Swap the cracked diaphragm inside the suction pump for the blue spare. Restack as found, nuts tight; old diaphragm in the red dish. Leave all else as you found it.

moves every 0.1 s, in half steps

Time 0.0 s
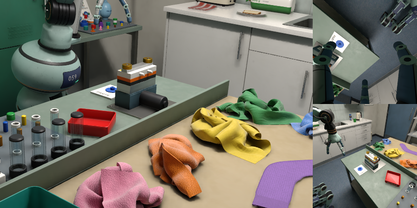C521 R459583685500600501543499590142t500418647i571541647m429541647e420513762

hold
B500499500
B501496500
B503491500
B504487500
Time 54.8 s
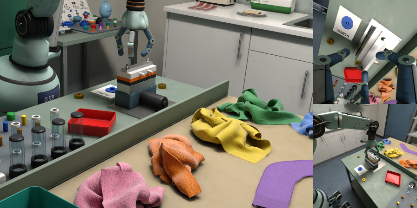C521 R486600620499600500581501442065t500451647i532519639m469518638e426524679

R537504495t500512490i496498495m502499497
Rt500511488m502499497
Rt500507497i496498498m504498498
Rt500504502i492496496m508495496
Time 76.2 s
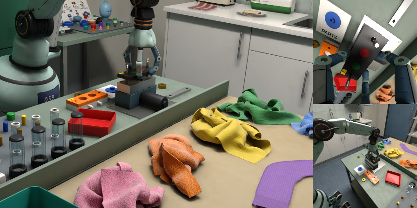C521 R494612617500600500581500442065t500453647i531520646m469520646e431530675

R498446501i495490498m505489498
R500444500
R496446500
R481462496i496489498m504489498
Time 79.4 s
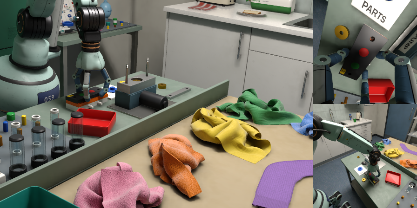C521 R453633608501600500581499442067t500450647i532519645m468519646e418523673

R501484502t500495500i506503501m493503501
R503462501t500490500i517509501m483509501
R514438503i514507501m486508501
R528426506t500498499m491505500
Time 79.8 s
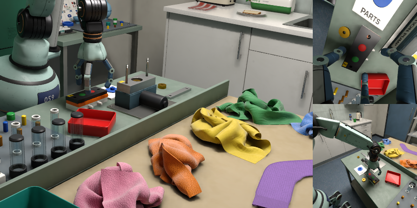C521 R454625609500600500581499442092t500441647i544526646m456526647e416521676

R549424511t500504500i503501500
R568430515
R581440516
R586452519t500501500
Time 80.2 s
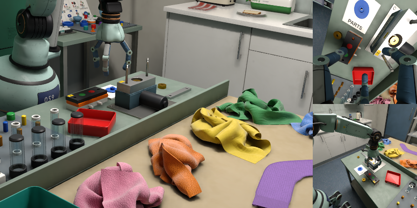C521 R470608612500600500581500442093t500445647i547527646m453527647e419520679

R593470519
R595488520
R584516518
R570542514
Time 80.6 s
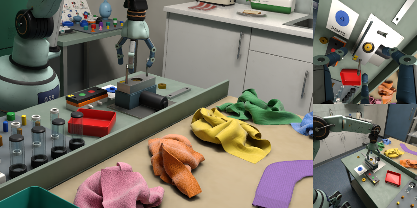C521 R489608616500600500581500442093t500445647i547527646m453527647e428526676

R542560510
R519568506t500505500i495497500m505497500
R504558500t500511500i489494500m511494500
R500542500t500511500
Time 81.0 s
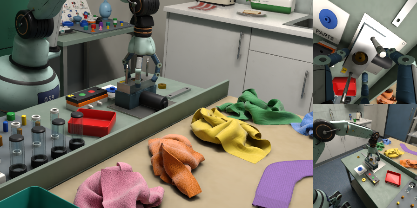C521 R493621617500600500581500442080t500452647i541524647m459524647e433531674

R500524500t500511500i490494500m510494500
Rt500501500i499499500m501499500
Rt500508498i493495498m507495498
Rt500515497i486490496m514490496
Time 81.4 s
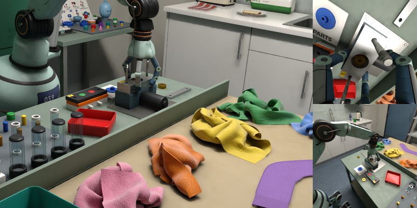C521 R493623617500600500581500442070t500453647i535522646m465521646e433532674

Rt500518496i483488495m517489495
Rt500522495i483487495m517487495
Rt500523495i488486496m512487496
R500496500t500521495i491486496m508486496
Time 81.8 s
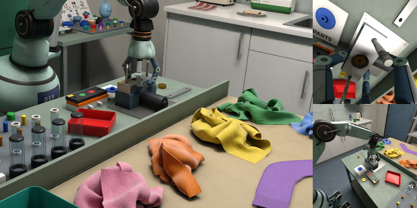C521 R493623617500600500581500442060t500454647i527520645m473520645e433532674

R500488500i493485497m506486497
R500468500i494484496m506485496
R498448501
R498436501i495484496m505484496
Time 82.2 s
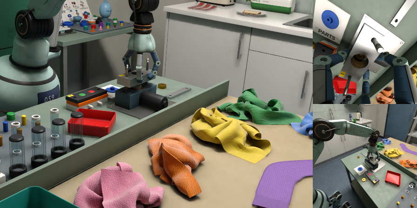C521 R493617617500600500581500442060t500453646i527520645m473520645e432530675

R500436500
R500440500i496484496m504484496
R500440500
R498440501i497484496m503484497
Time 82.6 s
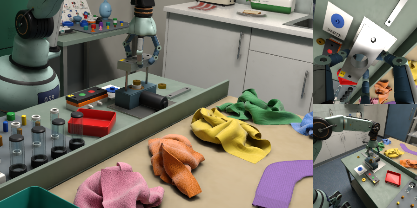C521 R494604617500600500581499442060t500453646i527519645m473519645e430528676

R496442500
R484458497m502484497
R466478494i498484497m501484497
R440500488
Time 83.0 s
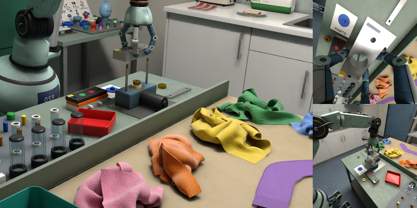C521 R488596616501600500581499442060t500452646i527518645m472518645e427525677

R423518482
R416534481
R418546482501500502500
R425554483
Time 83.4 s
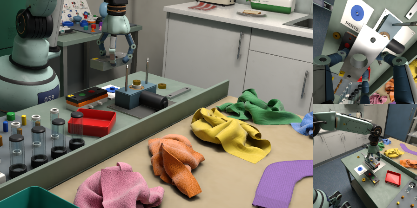C521 R472603612501600500581499442060t500452646i527518645m472517645e419520679

R428560484
R430564486
R439562487
R451562489
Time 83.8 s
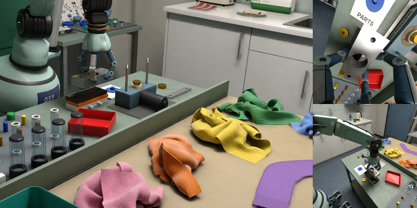C521 R456619609501600500581500442060t500452646i527518645m472517645e416520677

R466554494
R484538497
R494522500
R498510501
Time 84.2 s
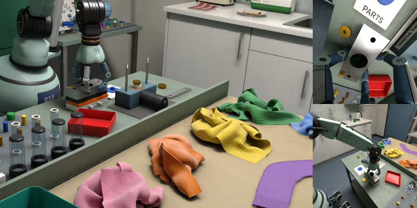C521 R453627608500600500581500441060t500452646i527518645m472517645e416521675

R500500500
hold
hold
R500498500
R500500500
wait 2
R498502501t500518497i497492498m504493498
Rt500506500i500496500m501496500
Rt500499500i501500500m499500500
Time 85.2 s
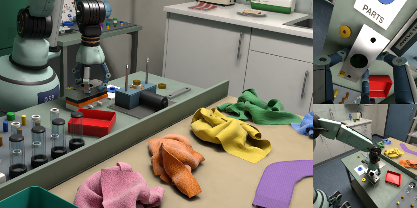C521 R453628608500600500581500441060t500452646i527519645m473518645e417521674

R503498501t500496500i503501500m496501500
R503478501t500495500i505502500m495502500
R504452500t500501500i500497501m496500501
R514428503t500501500i499497501
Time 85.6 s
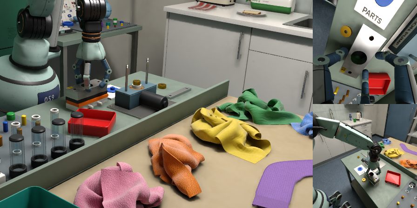C521 R453623608500600500581500442068t500447647i531519645m469520645e416520676

R527414509t500501500i498497501m498500501
R542412514t500499500i497498501
R553418516t500504500i497498500m504497500
R564428516t500512499i489494496m513492497
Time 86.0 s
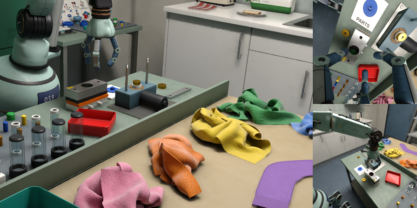C521 R462604611500600500581500441065t500448647i527516647m468519646e415518681

R572438520t500510500i499499500m504498500
R582458525t500512500m503498501
R586482525t500511501
R581516521t500503500i499500500m501499500
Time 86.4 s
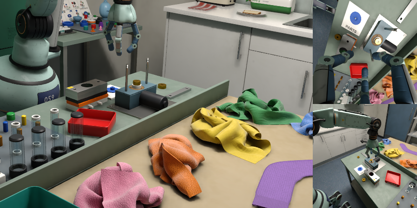C521 R479594616499600500581500442049t500463647i526515646m473515647e421521680

R567548520t500507498i490494496m511494496
R548574514t500504500i501500500m501500500
R529584508t500507499i496497499m505497499
R514576503t500511497i491495496m509495496
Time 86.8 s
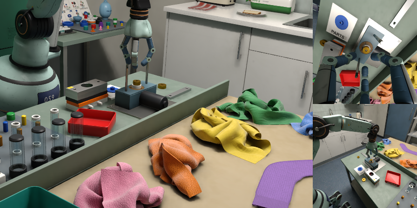C521 R490609619499600500581501442039t500469646i522513645m478513646e429527677

R504554500t500500501i504503501m496502501
R500528500
Rt500495502
hold
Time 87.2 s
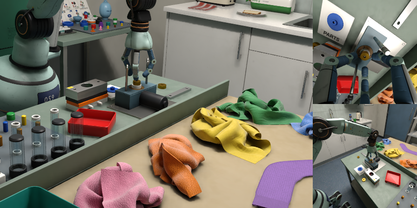C521 R491616619500600500581500442042t500470647i525514646m476514646e430528676

hold
hold
R500512500
R500522500
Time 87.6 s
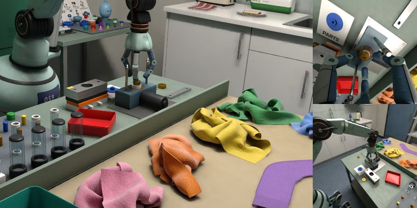C521 R491618619500600500581500442044t500470646i526515646m474515646e430528676

R500524500
R502518499
R507512495
R514504491
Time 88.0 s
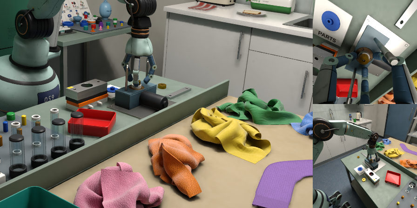C521 R492621619500600500581500442044t500470646i526515646m474515646e431530675

R510500492
R503500497
hold
hold
hold
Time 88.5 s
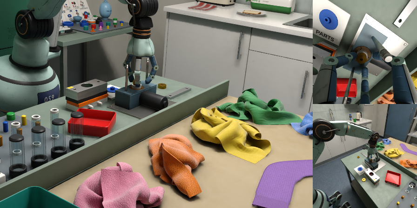C521 R493621618500600500581500442044t500470647i526515646m474515646e432531674

R500500496
R503500490
R504500488
R504500488
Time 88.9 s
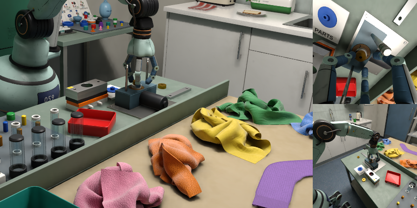C521 R493621616500600500581500441046t500467647i526515646m474515646e433532673

R504500488
R504502488t500505499
R504502488t500507498
R504500488t500508498
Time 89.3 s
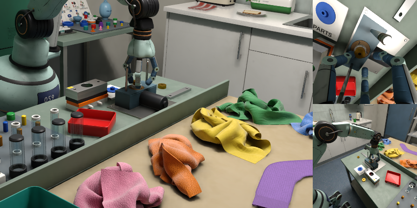C521 R493621614500600500581500441047t500465647i526515646m474515646e434533672

R504500488t500509498
R506500487t500509498
R509500490t500509498
R511500494t500507498
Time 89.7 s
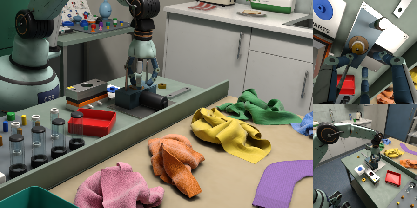C521 R494621611500600500581500442042t500473646i526515646m474515646e434535670

R511500496t500504499
R510500498t500501500
R511502500t500498501
R511500502t500495501
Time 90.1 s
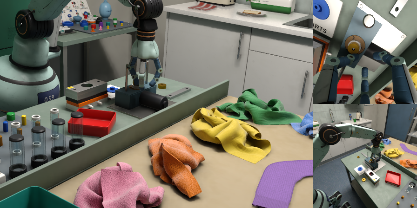C521 R497621610500600500581500442041t500474646i526515646m474515646e436537669

R512500504t500495501
R512500508t500496501
R512500515t500496501
R512500515
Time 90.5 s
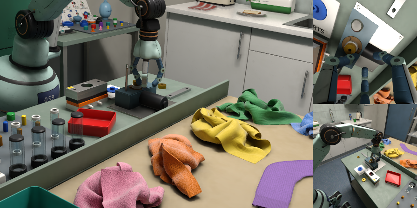C521 R499621611500600500582500442041t500475645i526515646m474515646e437538669

R509500514t500493502
R505500513t500492502
R503500514t500491502
R504500516t500490502
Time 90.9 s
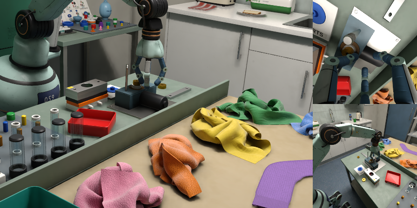C521 R501621614500600500581500442041t500474645i526515646m474515646e437538670

R502502516t500489502
R499502515t500488503
R495502515
R492502514t500487503
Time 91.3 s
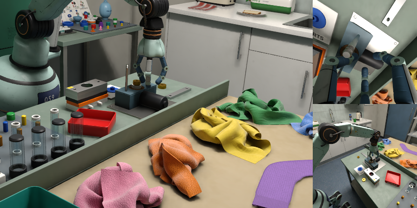C521 R501621617500600500581500442042t500473646i526515646m474515646e437536672

R492502512t500487503
R488502509500500500500t500488503
R487502505
R486500503
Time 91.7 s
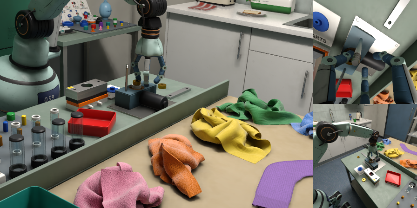C521 R500621618500600500581500441050t500462648i526515646m474515646e436535673

R485500501t500498500
R487500499t500501500
R488500496t500504499
R490500495t500506499
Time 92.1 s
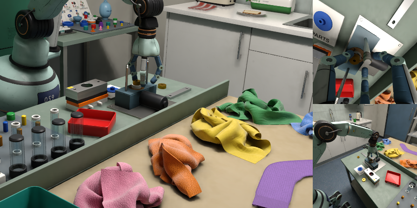C521 R497621618500600500581500441050t500462648i526515646m474515646e435533674

R491500493t500507498
R490500491t500508498
R491500488t500509498
R494500489t500510498
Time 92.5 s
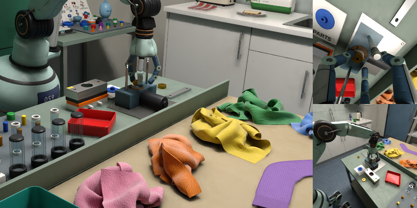C521 R495621617500600500581500441049t500463648i526515646m474515646e434532673

Rt500511498
Rt500512497
Rt500513497
Rt500514496
R501498491t500515496
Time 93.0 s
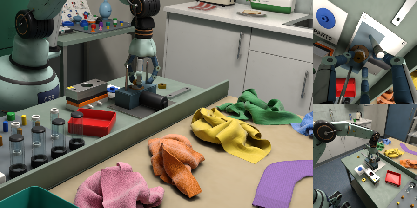C521 R494621617500600500581500441048t500464648i526515646m474515646e434532673

R497498482t500515496
R497500475t500516496
R503498475t500517495
R511498479
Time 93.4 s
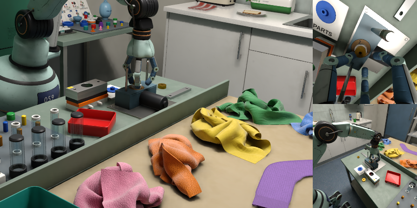C521 R493621613500600500581500442043t500471647i526515646m474515646e434534671

R516500485t500511496
R517500494t500501499
R517498500t500491503
R519500506t500489503
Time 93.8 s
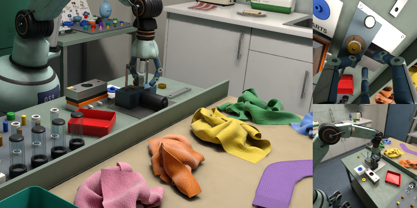C521 R497621611500600500581500441038t500479644i526515646m474515646e436537669

R519500512t500491503
R518500519t500494502
R514500525t500493502
R507500525t500492502
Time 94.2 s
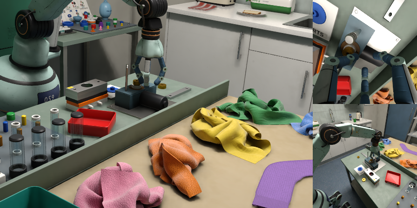C521 R501621614500600500581500442041t500475645i526515646m474515646e437537670

R500502523t500491502
R493502522t500490503
R487500516t500489503
R481500507t500490503
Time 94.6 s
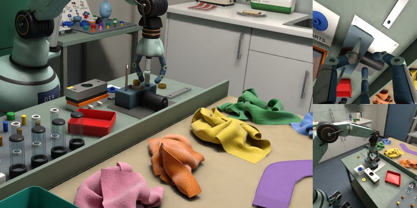C521 R500621618500600500581500441043t500471646i526515646m474515646e436535673

R477500500
R476502492
R475500484
R480500480t500502499
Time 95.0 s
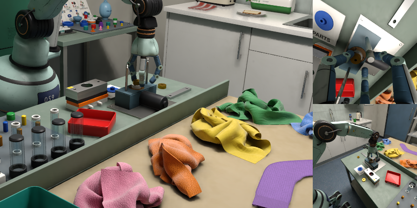C521 R496621618500600500581500441050t500462649i526515646m474515646e434533673

R487500477t500505499
R493500475t500507498
R497500475t500508498
R506500481t500509498
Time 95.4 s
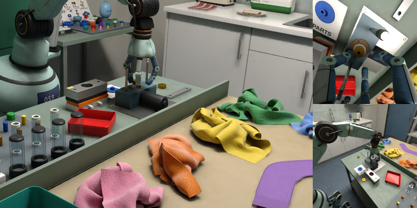C521 R494621613500600500581500441048t500464648i526515646m474515646e434534671

R511500485t500509498
R514500492
R519498499t500507499
R522500507
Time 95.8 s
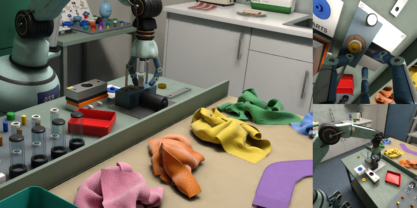C521 R496621610500600500581500442043t500472646i526515646m474515646e436537669

R523500515t500502500
R519500521t500499500
R513500523t500497501
R507500523t500495501
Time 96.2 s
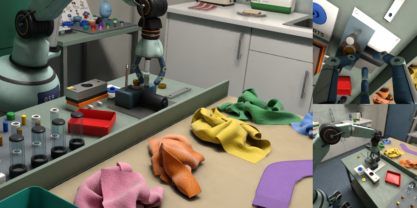C521 R500621614500600500581500442040t500476645i526515646m474515646e437537670

R502500523t500493501
R495500521t500492502
R489500515t500491502
R482500509t500491502
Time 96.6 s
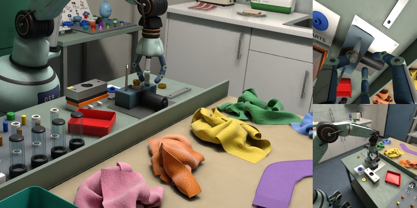C521 R500620618500600500581500442042t500474645i526515646m474515646e436535673

R477500502t500491502
R476500492t500491502
R474502482t500493502
R477502474
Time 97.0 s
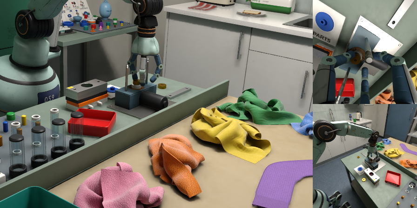C521 R496620618500600500581500441049t500463648i526515646m474515646e434532674

R486502473t500502500
R493502475t500505500
R497500475t500507499
R503500480t500508499
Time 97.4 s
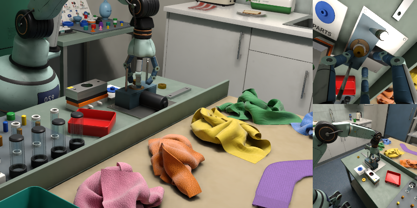C521 R494620613500600500581500441049t500463648i526515646m474515646e434534671

R511500485t500508499
R516500492t500507499
R519500499t500506499
R520500507
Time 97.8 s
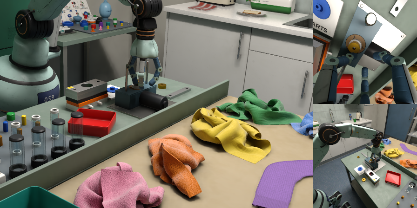C521 R496620610500600500581500442043t500471647i526515646m474515646e436537669

R521500516t500502499
R519500523
R514500525t500496500
R507500523t500495501
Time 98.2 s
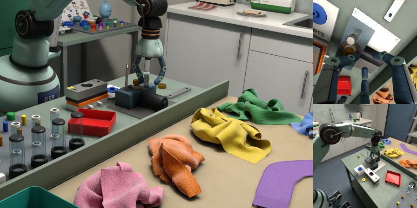C521 R500620613500600500581500442040t500476645i526515646m474515646e437537671

R502500523t500493501
R495500521t500492502
R489500515t500491502
R481500507t500492502
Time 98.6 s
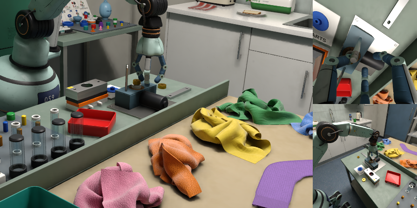C521 R500620618500600500581500441042t500473645i526515646m474515646e436534673

R478500500t500492502
R476500492
R475502484t500493502
R478504481
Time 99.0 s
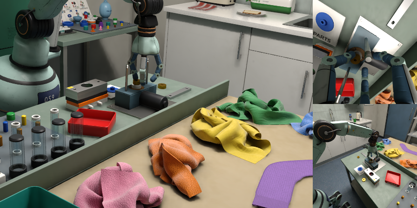C521 R497620619500600500581500441047t500465647i526515646m474515646e434532674

Rt500502500
Rt500505500
Rt500506499
Rt500508499
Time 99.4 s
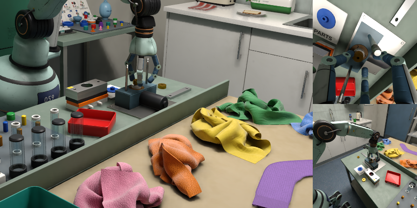C521 R495620617500600500581500441049t500462648i526515646m474515646e433532673

R498502490t500509498
R495502481t500510498
R495502474t500511497
R499500475t500512497
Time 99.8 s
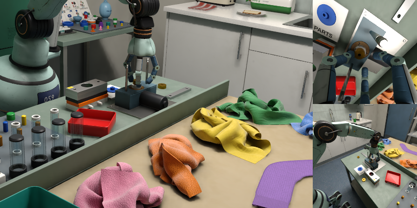C521 R494620615500600500581500441048t500464648i526515646m474515646e433533672

R507500480t500512497
R513500484
R518500491t500508498
R521500499
